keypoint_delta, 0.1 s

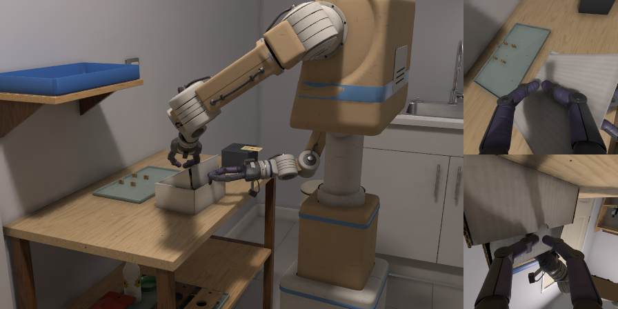R -57 477 1449, -98 6 -19, 19 0 -98, 4, tips 0 -11 146, 0 10 146. L -155 453 1488, -19 71 68, 98 18 9, 3, tips 0 9 145, 0 -10 146. Base. Camera 574, 0 27 96, 100 0 0

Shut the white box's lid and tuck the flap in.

R503501497499501505501501496t500499501i500500500 L504507496505500502496498501t500501501i500500500 B500500500
